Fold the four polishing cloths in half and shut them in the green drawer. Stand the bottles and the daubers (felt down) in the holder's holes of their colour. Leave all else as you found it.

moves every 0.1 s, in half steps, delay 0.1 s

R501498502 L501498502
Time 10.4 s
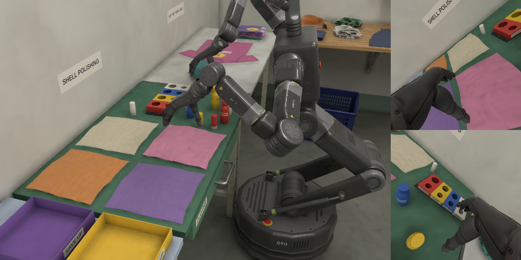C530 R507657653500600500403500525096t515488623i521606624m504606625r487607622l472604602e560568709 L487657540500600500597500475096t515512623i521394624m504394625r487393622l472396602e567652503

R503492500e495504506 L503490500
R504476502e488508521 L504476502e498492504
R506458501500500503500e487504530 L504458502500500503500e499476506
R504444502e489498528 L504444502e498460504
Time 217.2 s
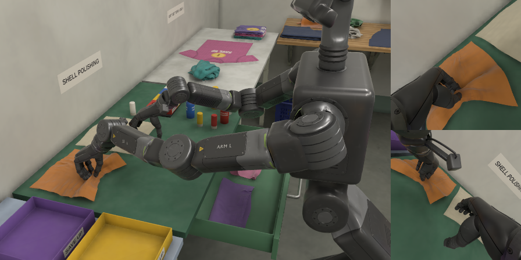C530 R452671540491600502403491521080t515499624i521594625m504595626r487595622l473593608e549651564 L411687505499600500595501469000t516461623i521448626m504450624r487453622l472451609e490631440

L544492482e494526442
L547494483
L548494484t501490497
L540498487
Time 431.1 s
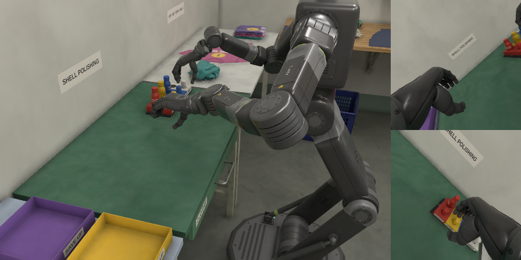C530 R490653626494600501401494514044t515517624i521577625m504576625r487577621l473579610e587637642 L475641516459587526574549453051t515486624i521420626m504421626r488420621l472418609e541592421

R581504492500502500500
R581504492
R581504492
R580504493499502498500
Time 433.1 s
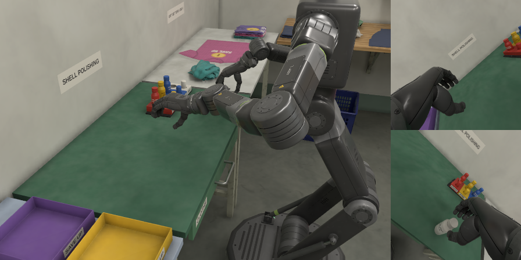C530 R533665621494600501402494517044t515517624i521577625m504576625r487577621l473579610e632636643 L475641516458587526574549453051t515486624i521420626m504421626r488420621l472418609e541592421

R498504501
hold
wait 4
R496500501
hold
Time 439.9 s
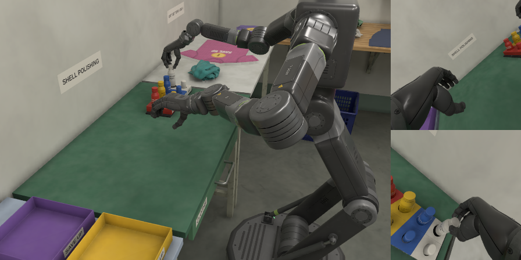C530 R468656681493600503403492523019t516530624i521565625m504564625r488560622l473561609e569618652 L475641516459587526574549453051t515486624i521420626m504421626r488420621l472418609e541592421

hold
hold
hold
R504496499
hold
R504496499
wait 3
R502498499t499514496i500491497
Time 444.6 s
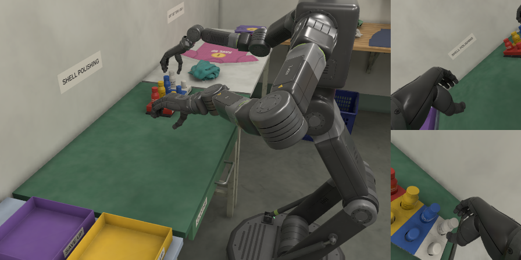C530 R468660680493600503403492523061t515509624i521585625m504585626r487586622l473586609e570619652 L475641516459587526574549453051t515486624i521420626m504421626r488420621l472418609e541592421

R529448488498500501500l500502500
R548458481497500502500l500502499
R564470475498500504500l500502499
R568472471498498504500
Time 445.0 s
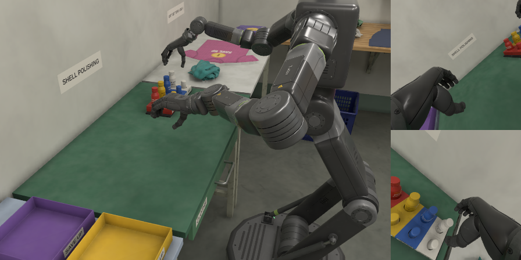C530 R474651678491600502403491523070t515504624i521589625m504589626r487590622l473589609e578622655 L474641516459587526574549453051t515486624i521420626m504421626r488420621l472418609e541592421

R572480466499498506500
R571482465500500507500
R571488462502500509500l499504499
R568488461502500509500
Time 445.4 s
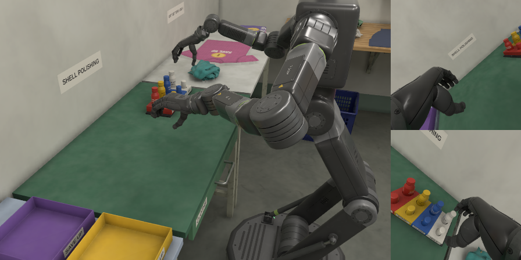C530 R488647671487599503404486523070t515504624i521589625m504589626r487590622l473588610e594626657 L475641516459587526574549453051t515486624i521420626m504421626r488420621l472418609e541592421

R570490460500500507500
R568490461500500507500
R570490463500500507500
R568490464502500509500
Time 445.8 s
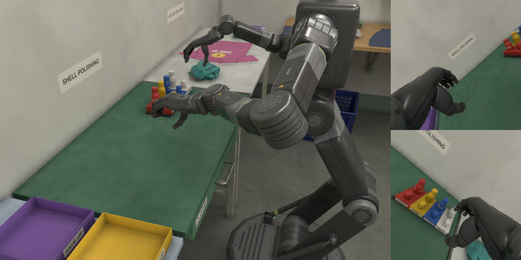C530 R501645663481598504405481522070t515504624i521589625m504589626r487590622l473592608e609628657 L475641516459587526574549453051t515486624i521420626m504421626r488420621l472418609e541592421

R562490466502500509500
R554492469
R542494476501498504500
R528496484
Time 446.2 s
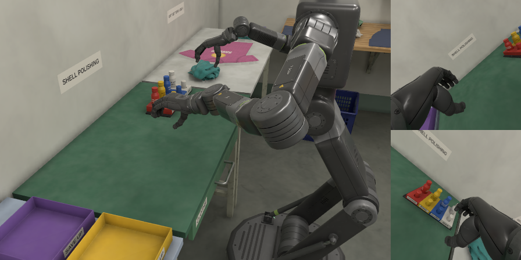C530 R513644657476597505406475522070t515504624i521589625m504589626r487590622l473592608e622629656 L475641516458587526574549453051t515486624i521420626m504421626r488420621l472418609e541592421

R514498492
hold
hold
hold
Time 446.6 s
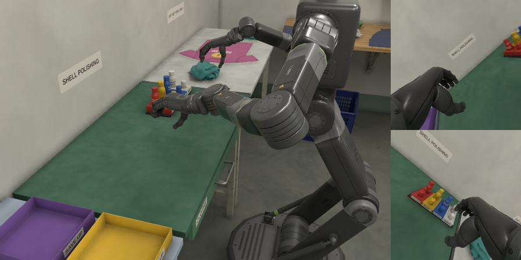C530 R515643655475597505406474522070t515504624i521589625m504589626r487590622l473592608e624629655 L475641516458587526574549453051t515486624i521420626m504421626r488420621l472418609e541592421

hold
hold
R498502501
hold
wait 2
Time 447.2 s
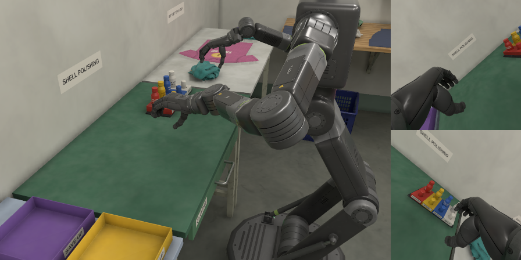C530 R515644655475597505406474521070t515504624i521589625m504589626r487590622l473592608e624629655 L475641516458587526574549453051t515486624i521420626m504421626r488420621l472418609e541592421

hold
hold
hold
hold
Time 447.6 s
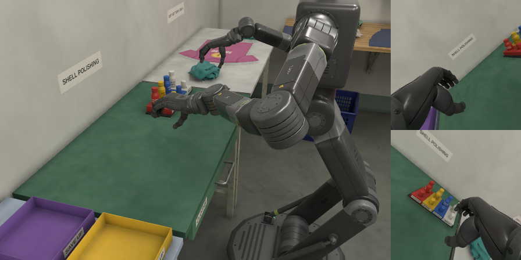C530 R515644655475597505406474521070t515504624i521589625m504589626r487590622l473592608e624629655 L475641516458587526574549453051t515486624i521420626m504421626r488420621l472418609e541592421

hold
hold
hold
hold
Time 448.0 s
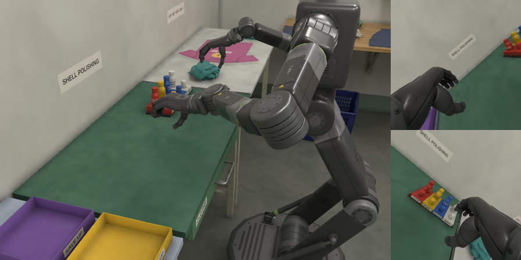C530 R515644655475597505406474521070t515504624i521589625m504589626r487590622l473592608e624629655 L475641516458587526574549453051t515486624i521420626m504421626r488420621l472418609e541592421

done
